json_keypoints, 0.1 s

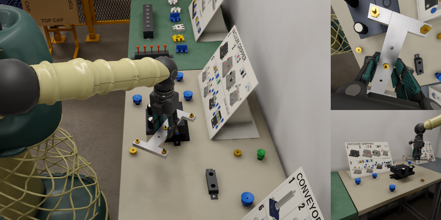R 636 -189 163, 0 -1 -100, 90 -43 0, 40. Camera 728 -1095 1017, -7 76 -65, 100 7 -3
{"arm": {"points": [636.7, -188.5, 282.6, 609.4, -176.3, 162.6, 663.2, -201.9, 162.6]}}

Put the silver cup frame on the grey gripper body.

{"arm": {"points": [644.4, -125.8, 297.0, 635.0, -124.1, 176.9, 654.8, -127.2, 177.0]}}
